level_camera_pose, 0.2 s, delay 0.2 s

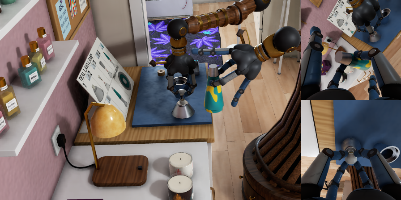R 45 870 1457, 0 100 1, 69 0 72, 33, tips 0 -26 178, 27 1 178, 0 26 179, -26 1 178. L 160 706 1253, -78 57 27, 33 0 94, 37, tips 0 26 178, 123 0 175, 0 -30 178, -123 0 175. Base. Camera 993, -5 53 85, 99 10 0
R511718614500600501569500572033t500500500i500500500m500500500r500500500 L540677563422557527533500594037t500500500i500500500m500500500r500500500 B500500500

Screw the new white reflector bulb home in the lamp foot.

R511717614500600500555500584038t500498500i503500500m500503500r496500500 L540676563422557527533500594022t499477487i506500495m502534479r494500495
